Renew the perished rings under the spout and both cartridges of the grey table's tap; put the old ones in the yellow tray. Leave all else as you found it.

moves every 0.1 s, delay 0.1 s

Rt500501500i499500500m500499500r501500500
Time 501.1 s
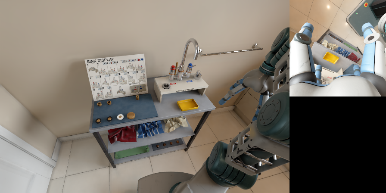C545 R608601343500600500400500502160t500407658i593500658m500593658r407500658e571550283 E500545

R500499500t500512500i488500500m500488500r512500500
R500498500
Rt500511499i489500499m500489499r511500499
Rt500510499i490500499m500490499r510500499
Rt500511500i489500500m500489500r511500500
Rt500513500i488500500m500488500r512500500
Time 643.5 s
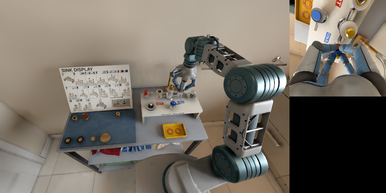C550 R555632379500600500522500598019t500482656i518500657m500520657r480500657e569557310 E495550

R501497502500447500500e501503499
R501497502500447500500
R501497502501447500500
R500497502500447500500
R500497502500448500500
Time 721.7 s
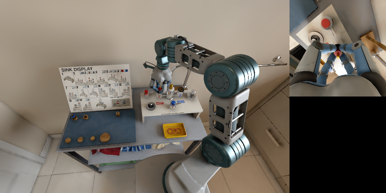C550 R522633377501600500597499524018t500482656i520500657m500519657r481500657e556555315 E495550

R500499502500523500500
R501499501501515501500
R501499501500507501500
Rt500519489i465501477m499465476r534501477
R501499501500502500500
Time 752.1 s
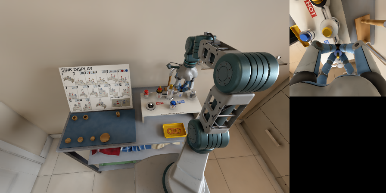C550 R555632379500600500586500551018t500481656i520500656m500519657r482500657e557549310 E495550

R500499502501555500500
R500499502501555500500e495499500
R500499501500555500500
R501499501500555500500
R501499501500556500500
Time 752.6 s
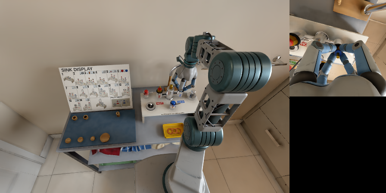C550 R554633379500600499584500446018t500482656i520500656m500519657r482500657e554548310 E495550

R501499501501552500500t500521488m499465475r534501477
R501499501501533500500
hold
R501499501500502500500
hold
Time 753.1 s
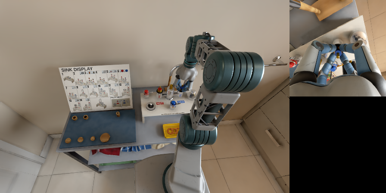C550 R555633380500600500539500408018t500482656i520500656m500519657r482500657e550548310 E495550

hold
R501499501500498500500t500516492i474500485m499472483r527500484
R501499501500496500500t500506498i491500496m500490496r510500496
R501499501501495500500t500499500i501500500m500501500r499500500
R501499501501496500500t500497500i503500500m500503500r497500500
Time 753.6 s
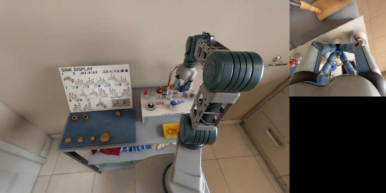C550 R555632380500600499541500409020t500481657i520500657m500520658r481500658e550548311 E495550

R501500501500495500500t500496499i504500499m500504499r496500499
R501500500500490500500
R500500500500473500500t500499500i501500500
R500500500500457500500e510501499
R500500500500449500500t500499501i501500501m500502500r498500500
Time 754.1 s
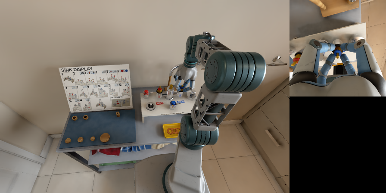C550 R555632380500600500566500425028t500477656i524500656m500524657r477500657e551548310 E495550

R500500499500447500500
R500500499500447500500t500498501
R500500500500447500500
R501500500500447500500t500498500
R500500500500448500500t500499500i501500500
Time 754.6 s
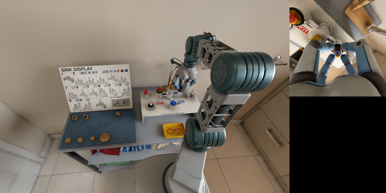C550 R555632380500600500599500511031t500475657i525500657m500526657r475500657e555549310 E495550

R500500500500448500500t500499500r499500500
R500500500500447500500
R500500500500447500500e510501501
R500500500499447500500
R500500500499448500500
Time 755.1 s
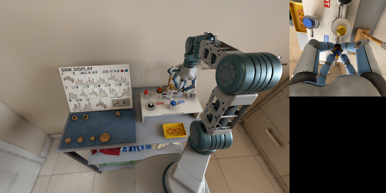C550 R555632380500600500547499588032t500474657i525500657m500526657r474500657e559549310 E495550

R500500500500448500500
R500500500500447500500
R500500500500447500500
R499500500500447500500i501500501
R500500500500447500500
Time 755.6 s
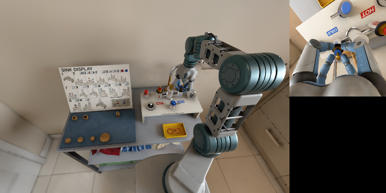C550 R555632380500600500463500593032t500474657i525500657m500526657r474500657e562549310 E495550

R501500500500448500500
R500500500500448500500
R500500500500447500500
R500500500500447500500
R500500500500447500500
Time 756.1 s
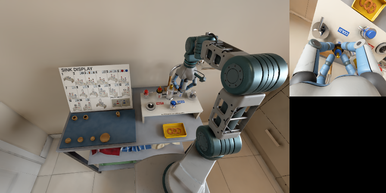C550 R555632380500600500401500513032t500474657i526500658m500526657r474500657e564550310 E495550

R500500500500448500500
R499499500500448500500
R500499500500450500500t500504501i494500500m500496501r504500501
R500500500500465500500
R500500500500483500500t500505500i494500500m500496500r504500500
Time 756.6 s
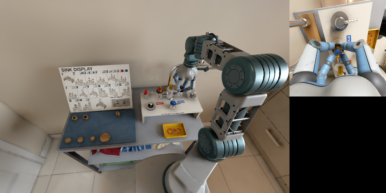C550 R555632380500600500430500429029t500476658i524500658m500524657r475500657e565551310 E495550

R500500500501493500500t500506500m500495500r506500500
R500500500501496500500t500506500i499500500m500494500r506500500
R500500500500497500500t500501500i497500499m500499500r501500500
R500500500500497500500t500509495i483500492m500486493r514500493
Rt500517489i472500484m500474484r525500484
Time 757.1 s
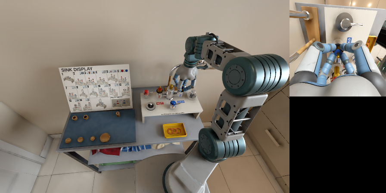C550 R555632380500600500440500420022t500480659i522500658m500521659r479500659e565551310 E495550

R500500500500503500500t500518490i472500484m500474484r526500484
R500500500500522500500t500516491
R500499500500542500500i474500485e501501500
R500499500500552500500t500517490i472500483m500473483r526500484
R500499500500554500500t500519489i469500481m500470481r529500482
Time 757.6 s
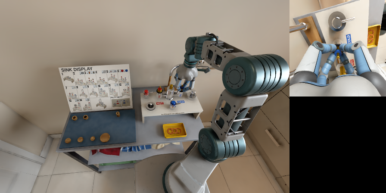C550 R555632380500600500414500450019t500482657i519500657m500519657r481500657e565551310 E495550

R500499500500554500500t500521487i466500478m500467478r532500479
R500499500500554500500t500522486i465500476m500466476r534500477
R499499501500554500500
R499499501500555500500t500522487
R499499501500554500500
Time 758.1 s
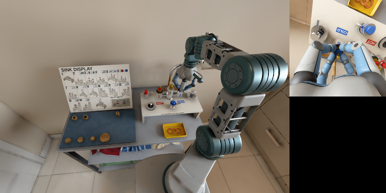C550 R555633380500600500410500545018t500482656i519500657m500519657r481500657e563550310 E495550

R499499501500554500500
R500499501500554500500
R500499501500554500500e498499500
R500499501500554500500
R500499501500554500500
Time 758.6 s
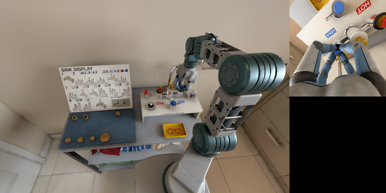C550 R555633379500600500488500599018t500482656i519500657m500519657r481500657e561549310 E495550

R500499501500554500500
R500499501500554500500
R500499501500554500500
R500499502500552500500e496500501
R500499501500542500500
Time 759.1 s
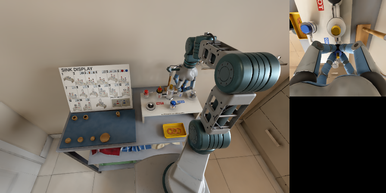C550 R555633379500600500576500565018t500482656i519500657m500519657r481500657e558549310 E495550

R500499501500531500500
R500499501500525500500
R500499501500524500500
R501499501500524500500
R501499501500523500500
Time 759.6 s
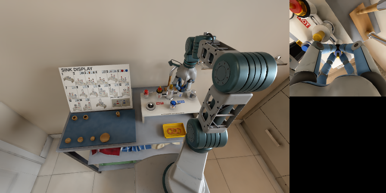C550 R555633380500600500598500520018t500482656i519500657m500519657r481500657e557549310 E495550

R501499501500515500500
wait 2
Rt500516491i473500483m500473483r527500483
Rt500506497i490500495m500490495r510500495
Rt500499500i501500500m500501500r499500500
R501499501500502500500t500497500i503500500m500503500r497500500
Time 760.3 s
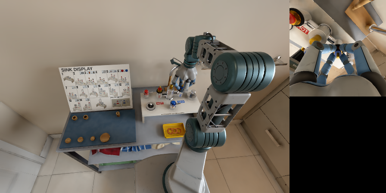C550 R555633380500600500600500500019t500482656i520500657m500520657r479500657e556549310 E495550

Rt500495500i505500500m500505500r496500500
Rt500492500i508500500m500508500r493500500
Rt500492500m500506500r493500499
Rt500495501i504500500r496500500
Rr499500500
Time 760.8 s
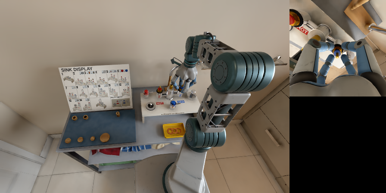C550 R555632380500600500600500499035t500473656i528500658m500527657r471500657e555549310 E495550

Rt500498501
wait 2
R499491500
R499481500t500492501i506500500m500506500r494500500
R497472500t500490500i510500500m500510500r491500500
R494469500500499500500t500492500
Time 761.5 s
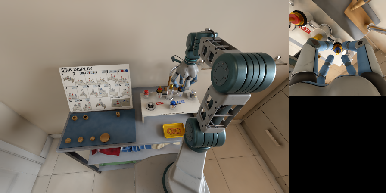C550 R555627380500600500600500499044t500468658i531500658m500530657r469500658e555548309 E495550

R482475500500492500500i505500500
R469485499500485500500
R460493499500482499500
R459498499500482500500e492500505
R459500499500482500500e493500506
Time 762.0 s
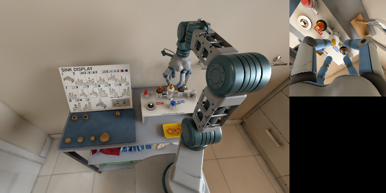C550 R541618380500600500598499520057t500462658i538500658m500538657r462500658e552548308 E495550

R460501499500482500500
R459501499500482500500
R459502499500482500500
R460505499500482501500
R461509499500482501500
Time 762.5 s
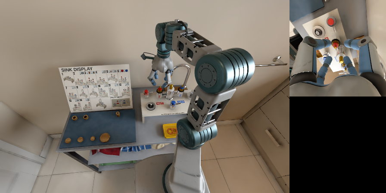C550 R521618379501600500588499548057t500462658i538500658m500538657r462500658e546548312 E495550

R466516499500482500500
R471523500500482500500
R478526500500486501500
R485525499500490501500
R492520499
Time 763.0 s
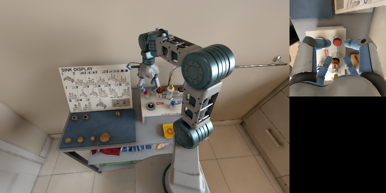C550 R504629379500600500568500574057t500462658i538500658m500538657r462500658e539549317 E495550

R496515500
R498508500500500500500
R500503500
hold
hold
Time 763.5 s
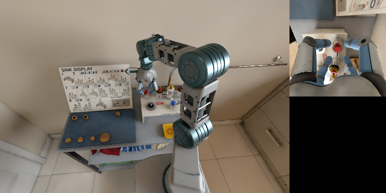C550 R502635379500600500565500576057t500462658i538500658m500538657r462500658e537550319 E495550

R500509500
R500519500
R500525499
R501525499
R501521500
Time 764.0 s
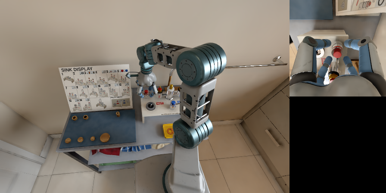C550 R502641379500600500566500576057t500462658i538500658m500538657r462500658e536551321 E495550

R500516500
R500509500
hold
hold
Rt500506500i494500500m500495500r505500500
R500500500
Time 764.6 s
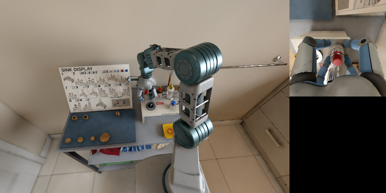C550 R502648379500600500566500576057t500462658i538500658m500538657r462500658e535551324 E495550

Rt500506500r505500500
Rt500506500i494500500m500495500r505500500
Rt500506500i495500500m500496500r505500500
Rt500506500i495500500m500496500r505500500
Rt500506500i494500500m500496500r505500500
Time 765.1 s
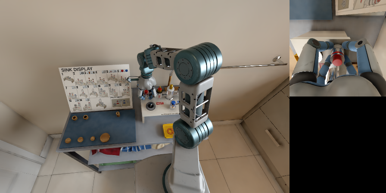C550 R502648379500600500566500576040t500472658i529500658m500531657r470500658e535551323 E495550

Rt500501500i495500500m500496500r505500500
Ri494500500m500496500r505500500
Ri500500499m500499500r500500499
Rt500509497i488500495m500490496r511500495
Rt500517493i477500488m500479490r522500489
Rt500521489i469500482m500471484r530500483
